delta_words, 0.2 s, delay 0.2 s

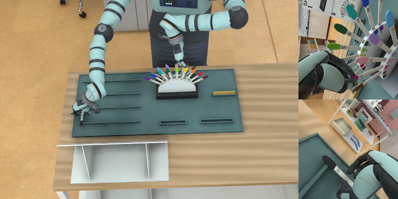R -409 1588 1029, 0 100 -1, -100 0 -1, 9, tips 15 24 91, 15 54 92, 6 37 62. L 84 1432 1195, 46 88 9, 4 -12 99, 0, tips 14 -35 104, 18 -46 103, 4 -45 102. Base. Camera 1605, -5 82 57, 100 6 0

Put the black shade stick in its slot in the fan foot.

R right 0 close 9t500504500i501490500m500500500 L left 4 down 13t500495498i500502499m500502500 B500500500
